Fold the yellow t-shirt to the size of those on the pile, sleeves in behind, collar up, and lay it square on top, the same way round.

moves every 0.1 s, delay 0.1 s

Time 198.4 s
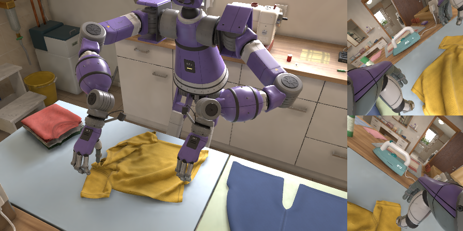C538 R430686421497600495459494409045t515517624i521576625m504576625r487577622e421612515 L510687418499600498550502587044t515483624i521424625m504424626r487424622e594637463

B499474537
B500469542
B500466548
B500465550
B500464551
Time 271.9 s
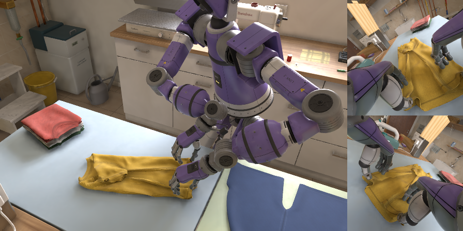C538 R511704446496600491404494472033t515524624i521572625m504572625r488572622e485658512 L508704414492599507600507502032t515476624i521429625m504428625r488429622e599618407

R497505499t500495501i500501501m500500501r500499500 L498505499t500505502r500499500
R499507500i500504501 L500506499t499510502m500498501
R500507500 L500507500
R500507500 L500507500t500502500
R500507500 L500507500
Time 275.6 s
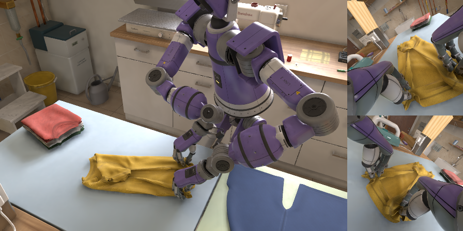C538 R509708446499600492404496471001t516536625i521552626m504553625r487547622e484658513 L507708413493600507600506502000t516464625i522448626m503450626r488453621e595620406

R496494500e498500503 L496494499
R494490500500500499500 L495490500500500498500m503511494
R493487501 L494487501
R492486501 L492486501500500499500i496524488
R491486500 L491486500500500499500m502512493
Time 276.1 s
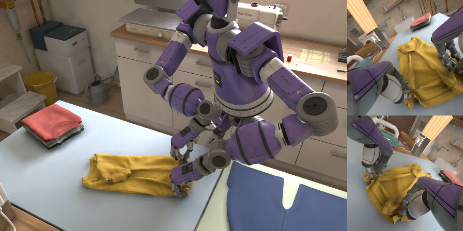C538 R507704446499600492404497471001t516537625i521552626m504553625r487547622e482657514 L505704413496600507600504502000t516463625i522448626m503451626r488453621e595620406

R490486500 L490486500500501499500
R490487501 L490487501
R490488501e489487500 L489488502500500499500
R490489501501500499500e488485499 L489489502
R491492500e491489500 L491491501
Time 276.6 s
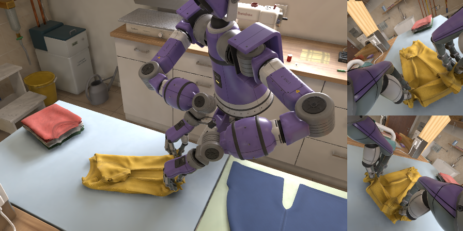C538 R501696446500600492404497471001t516537625i521552626m504553625r487547622e477653515 L499697414498600507600502501000t517463625i522448626m504451626r488453621e593620405

R494494500 L493493501
hold
hold
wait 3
L501501500
hold
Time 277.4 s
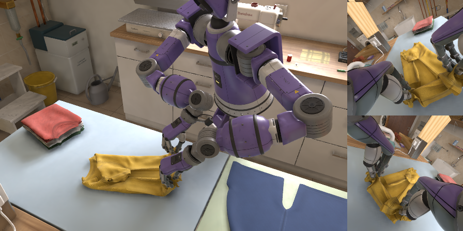C538 R499694447500600493404498471001t516537625i521552626m504553625r487547622e475650515 L497694414498600507600502501000t517463625i522448626m504451626r488453621e591620405

hold
hold
R495497500 L495497500
R490493500e491489502 L490493501
R485490501e487482502 L486490501
R484489501e488484504 L485489501
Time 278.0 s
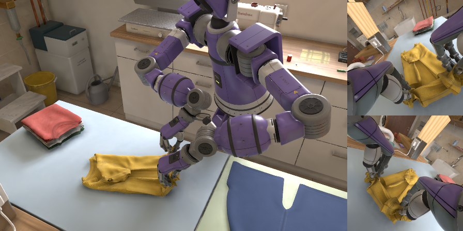C538 R497692447500600493404498471001t516537625i521552626m504553625r487547622e473648515 L495693414498600507600502501000t517463625i522448626m504451626r488453621e590620404

R484489500e489488505 L484489501
R483488500e488485505 L483488502
R481487501e486481505 L481487502
R480485501e487481507 L480485502
R479484501 L479484502
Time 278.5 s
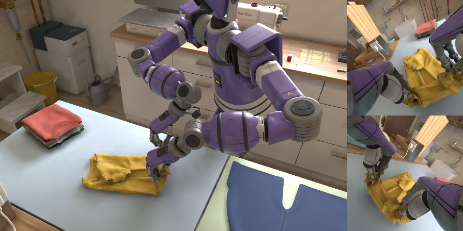C538 R487686447500600493404498471001t516537625i521552626m504553625r487547622e467639518 L485686415498600507600502501000t517463625i522448626m504451626r488453621e583621402

R479482501499500500500 L478482502
R477482501e487479510 L477482502501500500500
R477482502e487476510 L477482502
R476483502499500500500e488481511 L476483502501500500500
R475487502 L475487503
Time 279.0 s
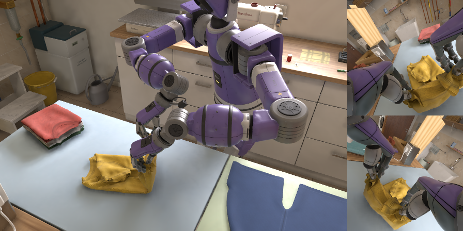C538 R476677448500600492404498471001t516537625i521552626m504553625r487547622e460629523 L474677416498600508600502501000t517463625i522448626m504451626r488453621e573621401

R473492501 L473492502
R472497501 L472498502
R470503502 L471503502
R470506502 L470506503
R470507502 L471508503
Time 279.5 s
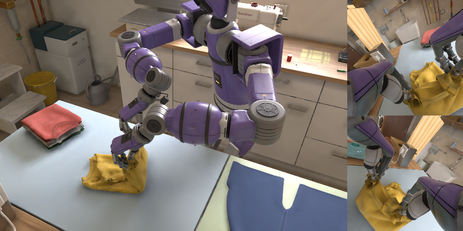C538 R461675449500600492404498471001t516537625i521552626m504553625r487547622e456625529 L459675417498600509600501501000t517463625i522448626m504451626r488453621e559622401

R471509502 L471509502
R473511501 L474511502e474503506
R475513501 L475513502
R478516501 L478516502
R479519501 L480519502
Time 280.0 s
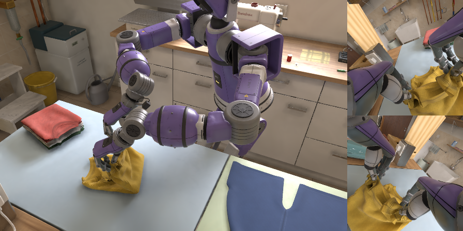C538 R447680449501600492404498471001t516537625i521552626m504553625r487547622e453627534 L445680419499600509600501501000t517463625i522448626m504451626r488453621e544625404

R481520501 L481520502
R483519501 L483519501
R486519502499501500500 L486520501
R488519501 L488518501
R490518501 L490518501
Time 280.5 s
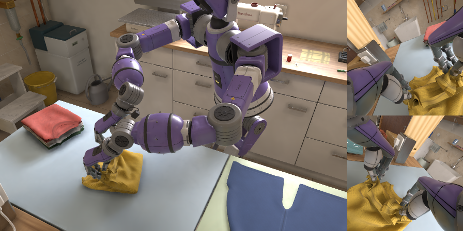C538 R438691450501600491404498472001t516537625i521552626m504553625r487547622e453631536 L436691420499600509600501501000t517463625i522448626m504451626r488453621e535630409

R491516501 L491517501
R493516501 L494516501
R495514500 L495514501
R497508500 L497508500
hold
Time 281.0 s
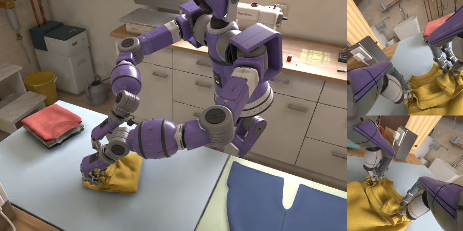C538 R434699450501600491404498472001t516537625i521552626m504553625r487547622e454635536 L432699420498600508600502501000t517463625i522448626m504451626r488453621e530635412

hold
L500500500
R500501500
R498502500 L498501500
R496503500 L496503500
R494504501 L494504500
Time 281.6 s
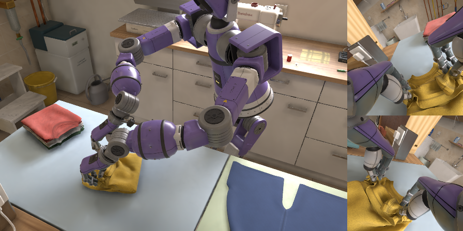C538 R433699450501600491404498472001t516537625i521552626m504553625r487547622e455636536 L432699420498600508600502501000t517463625i522448626m504451626r488453621e529636413

R493505501 L493504501
R492506500 L493505501
R493506500 L493506500
R495506500 L493506500
R495507500 L494506500
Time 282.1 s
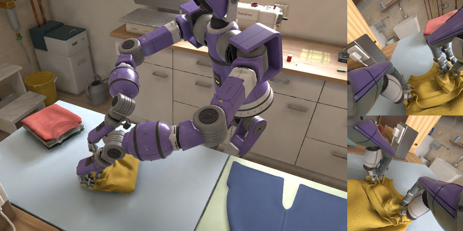C538 R430702451501600491404498472001t516537625i521552626m504553625r487547622e455637536 L428702420498600508600502501000t517463625i522448626m504451626r488453621e526637415

R496507500 L496506501
R496506501 L497506500
R498504501 L498503500
hold
R500501500
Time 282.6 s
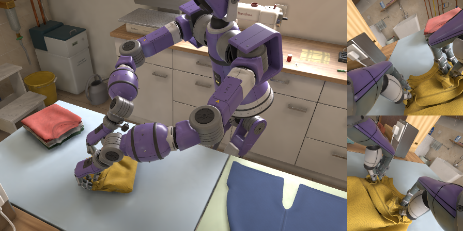C538 R428705451501600491404498472001t516537625i521552626m504553625r487547622e456638536 L426704421498600509600502501000t517463625i522448626m504451626r488453621e523639418

hold
Rt504538480 Li496523488
R499499500501501500500t502526489i499488494m500497497r499507501 L499500500500501500500t502474488i498513494m500503497r499492502
R498498501501502500500t500500498i500509500m500512500r499520502 L498499500t499500498i499492499m500484501r499482502
R498497501500503499500t499481500i500522500m500518500r499529501 L498499500500502500500t498519500i498479499m500472501r499473501
R498497501500503499500t500477501i500520500m500515500r500518499 L497498499500502499500t498524501i498480500m501477500r500481499
R497496501501503500500t500479501i500518499m500514500r502508498 L497498499500502499500t499521500i499481499m500485498r501491498
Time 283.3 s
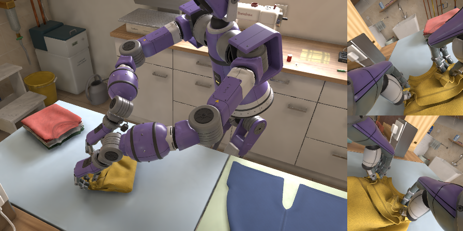C538 R428704451501600492403499474012t515535623i521560626m504563625r486565624e456638535 L426704421498600508600502499011t516465624i522440626m504437626r487437623e523639418

R497497501501503500500t500492500i500507499m500507500r501504498 L497497500499502499500t500508500i500493500m500496499r501494499
R498497501500504499500t500499500 L498498500499502499500t500501500
R498497502500504499500 L497498500500502499500i500501500
R497497502500504499500 L497498500500502499500
R497497502500504499500 L497498500500502499500
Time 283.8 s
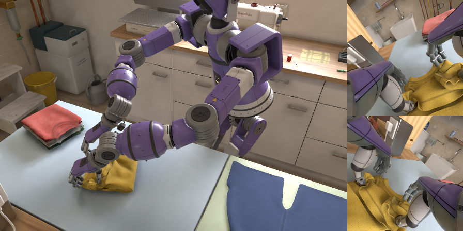C538 R426703452502600492402500481045t515516625i521577625m504576625r487576621e456637535 L424703420501600508600500496045t515483625i521423626m504423625r488423622e520638420

R497497502501504498500 L496498500500502498500
R496498503501504498500 L496497500499502498500
R496498504500504498500 L496497500499502498500
R496498504500504498500 L496497500499502498500
R496497503500505497500 L495497500500503497500
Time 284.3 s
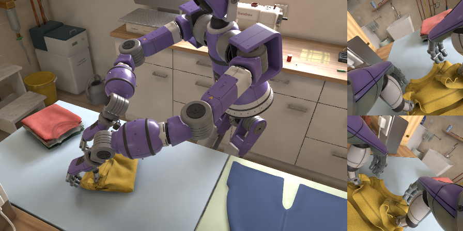C538 R424701453504600493401503488045t515517625i521577625m504576625r487577621e456637534 L423702420504600507600496492045t515483625i521424625m504423625r488423622e516638423

R496498503500505497500 L495498500500502497500
L497499500500501498500
R499500501
hold
hold
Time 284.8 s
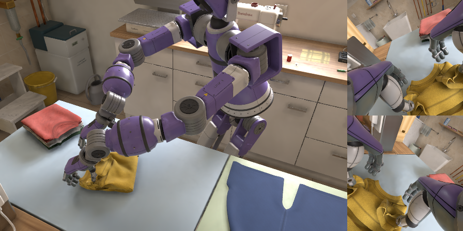C538 R423701455507599492400507494045t515517625i521577625m504576625r487577621e456636534 L421701420508599507599493489045t515483625i521424625m504423625r488423622e512637427

hold
R500499500
R500498500e499503501 L500498500
R500498500e496506502 Le503499492
Re493508502 Le504502487
Re491509502 Le504507485
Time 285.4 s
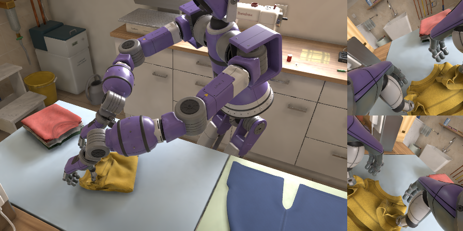C538 R423700455507599492400507494045t515517625i521577625m504576625r487577621e455637534 L421700420508599507599493489045t515483625i521424625m504423625r488423622e512636425

Re490511502 Le505509485
Re490512502 Le504510485
Re490513502 Le504512486
Re490513501 Le503512488
R500499500e492513501 L500499500e502512489
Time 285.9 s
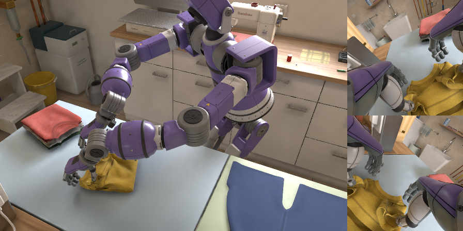C538 R423700455507599492400506494045t515517625i521577625m504576625r487577621e450643536 L421700420508599507599493489045t515483625i521424625m504423625r488423622e514641418

Re493512500 Le502511492
R500500500e495510500 L500500500e501510494
R500501500e496509499 Le501509495
R500501500e497507499 L500501500e500507496
R500502500e498505499 Le500505498
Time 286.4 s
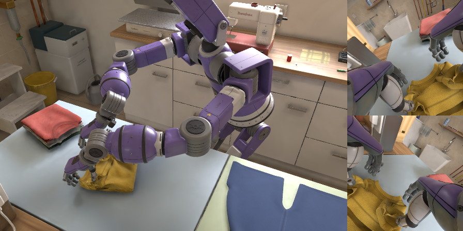C538 R423700455507599492400506494045t515517625i521577625m504576625r487577621e447649536 L421700420508599507599493489044t515483625i521424625m504423625r488423622e515647414

Re499502499
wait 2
R500500500
hold
Rt500499500i500502501m500502500r500502500 Lt500502500i500498500m500498500r500498500
R499501501501501498500 L499501500500501499500
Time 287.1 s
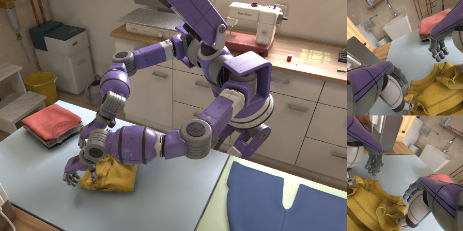C538 R423700455507599492400507494045t515517625i521577625m504576625r487577621e446650536 L421700420508599507599493489044t515483625i521424625m504423625r488423622e515648413

R498502501501501496500i500501500m500502500 L497502500499502497500
R497503502501501495500t500499500 L496503500499502495500
R496504502501502495500 L496504500499502495500
R496505502501502495500 L496505499499502495500
R498506501501501495500 L497505499499502495500
